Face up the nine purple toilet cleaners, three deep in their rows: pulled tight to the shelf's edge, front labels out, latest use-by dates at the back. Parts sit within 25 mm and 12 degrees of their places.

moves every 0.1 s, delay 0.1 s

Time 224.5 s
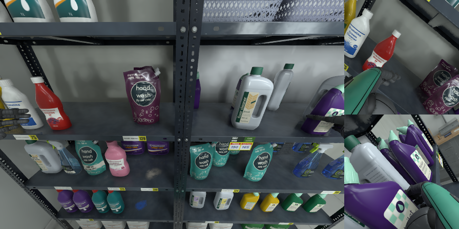C527 R654558355502526597600500498078t517499625i521592626m504593625r488592621l472592608e597598249 L402537312580526554556500417096t515517620i521391623m504388623r487388619l472391599e396596222

Rt500507501i500496500m500499500r500499500
R500501498t500500501i500501500m500501500r500501500
R500500498t500500501i500502500m500502500r500502500l500501499
Rt500501501i500502500m500503500r500503500l500502499
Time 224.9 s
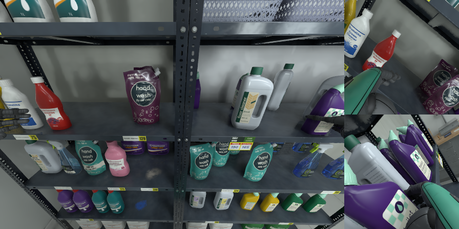C527 R653558354502526597600500498082t517496625i521592626m504593625r488593621l472592608e597598248 L402537312580526554556500417096t515517620i521391623m504388623r487388619l472391599e396596222

R501499497t500502500i499502500m500503500r500503500l500503499
R500498489t500498500i499506500m500507500r500507500l500507497
R500498479t500490496i500514497m500513499r500514499l499513493
R499500470500499500500t499485493i500514495m500514497r500515497l499516491
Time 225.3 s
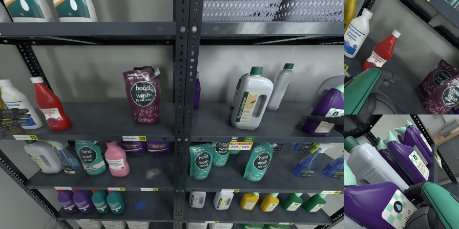C527 R653558352502526597600500497088t516495625i521597626m504598626r488597621l473594608e596599247 L402537312580526554556500417096t515517620i521391623m504388623r487388619l472391599e396596221

R499500465500498500500t499491496e498507472
R499499467i500504498l499509494e499506474
R499499474500499500500r500501500e498504480
R500500487
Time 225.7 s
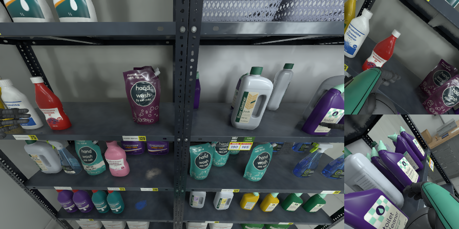C527 R653557338501526597600500499096t515482620i521611621m504611623r488612619l472608600e595601237 L402537312580526554556500417096t515517620i521391623m504388623r487388619l472391599e396596222

Rl499503498
R500500501
hold
Rl500500499
